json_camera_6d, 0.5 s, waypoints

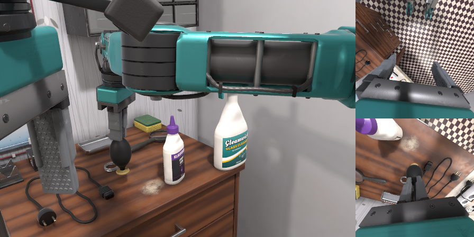R -143 36 723, -5 92 38, -28 35 -89, 12. L -105 69 204, 4 93 36, -11 36 -93, 94. Camera 426, -4 -93 -36
{"right": {"position": [-0.143, 0.036, 0.723], "rotation": [0.957, 0.156, -0.244, -0.285, 0.350, -0.893], "gripper": 0.012}, "left": {"position": [-0.105, 0.069, 0.204], "rotation": [0.993, 0.007, -0.117, -0.112, 0.358, -0.927], "gripper": 0.094}}

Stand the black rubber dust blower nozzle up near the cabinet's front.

{"right": {"position": [-0.099, 0.051, 0.685], "rotation": [0.998, 0.042, 0.036, 0.019, 0.357, -0.934], "gripper": 0.008}, "left": {"position": [-0.105, 0.069, 0.204], "rotation": [0.993, 0.008, -0.117, -0.112, 0.358, -0.927], "gripper": 0.094}}
